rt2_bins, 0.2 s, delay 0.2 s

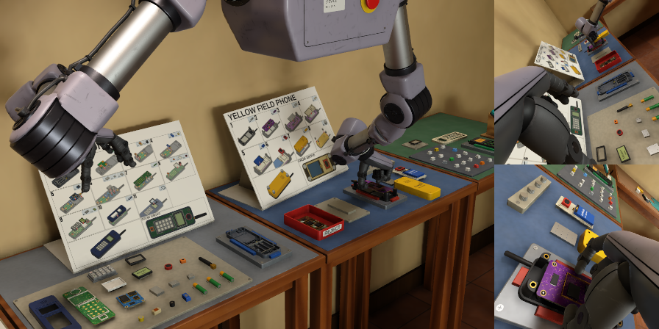R 286 -547 29, 2 0 -100, -14 -99 0, 26, tips 15 19 108, 23 74 110, 5 45 65, -12 42 58, -27 39 52. L 320 281 293, 0 -17 -99, -18 97 -17, 96, tips 15 12 123, 26 -105 124, 5 -106 125, -16 -106 122, -40 -102 103. Base. Camera -796 791 767, 73 -58 -36, -63 -78 -3

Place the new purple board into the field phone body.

0 128 128 124 128 128 128 227 128 128 128 128 128 128 128 128 128 128 128 128 128 128 128 128 128 128 128 128 128 0 128 128 128 128 128 128 128 128 128 128 128 128 128 128 128 128 128 128
